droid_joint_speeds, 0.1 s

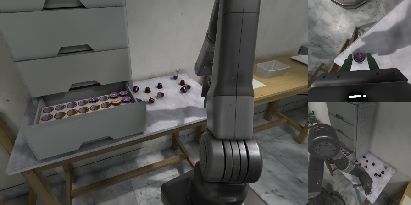R joints 30 34 109 -4 27 16, 390 -275 25, 14 -12 -98, 67 74 0, 45. Torso joints 324. Base. Camera -117 287 536, 74 -37 -57, -45 -89 -1

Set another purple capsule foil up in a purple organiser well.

[0.00, 0.00, 0.00, 0.00, 0.00, 0.00, 0.72, 0.000, 0.000, 0.000, 0.00]
